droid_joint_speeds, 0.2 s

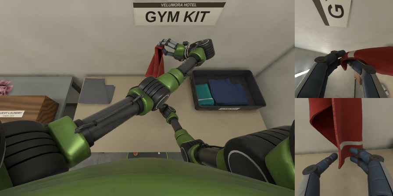R joints -13 0 58 125 -37 -39, 601 -75 158, 98 3 -18, 3 -100 0, 29, tips 0 -24 145, 12 22 147, -12 22 146. L joints -46 57 37 -50 -105 97, 666 -79 530, 51 86 0, 0 0 -100, 0, tips 0 6 145, 12 -4 146, -12 -5 147. Torso joints 844. Base. Head 0 64. Camera 96 -2 1028, 44 0 -90, 0 -100 0

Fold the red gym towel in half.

[0.00, 0.00, 0.00, 0.00, 0.00, 0.00, 0.83, 0.000, 0.009, 0.000, 0.000, -0.015, 0.000, 0.000, -0.015, 0.000, 0.00, 0.00, 0.00, 0.00, 0.00, 0.00, 1.00, 0.000, 0.000, 0.000, 0.000, 0.000, 0.000, 0.000, 0.000, 0.000, 0.000, 0.000, 0.000, 0.00, 0.00, 0.00]
